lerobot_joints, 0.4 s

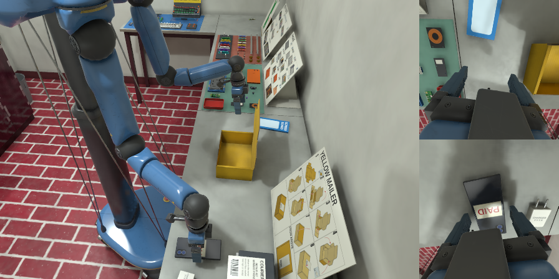R joints 37 3 87 0 -91 -40, 379 -443 830, 0 1 -100, 4 -100 -1, 90. L joints 8 5 102 3 -98 -17, 489 267 918, 14 -2 -99, -16 -99 0, 94. Torso joints 781. Base. Camera 478 -954 1773, -9 74 -66, 99 11 0
{"right_j1.pos": 37.4, "right_j2.pos": 3.4, "right_j3.pos": 87.5, "right_j4.pos": 0.4, "right_j5.pos": -91.4, "right_j6.pos": -39.9, "right_grip.pos": 95, "left_j1.pos": 8.5, "left_j2.pos": 4.6, "left_j3.pos": 101.6, "left_j4.pos": 2.6, "left_j5.pos": -98.2, "left_j6.pos": -17.2, "left_grip.pos": 100, "t1.pos": 781.3, "forward.pos": 0.0, "left.pos": 0.0, "turn_left.pos": 0.0}

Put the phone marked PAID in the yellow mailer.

{"right_j1.pos": 37.4, "right_j2.pos": 3.6, "right_j3.pos": 84.3, "right_j4.pos": 0.3, "right_j5.pos": -88.2, "right_j6.pos": -39.9, "right_grip.pos": 95, "left_j1.pos": 8.5, "left_j2.pos": 4.6, "left_j3.pos": 101.5, "left_j4.pos": 2.6, "left_j5.pos": -98.1, "left_j6.pos": -17.2, "left_grip.pos": 100, "t1.pos": 781.3, "forward.pos": -0.1, "left.pos": 0.0, "turn_left.pos": 0.0}
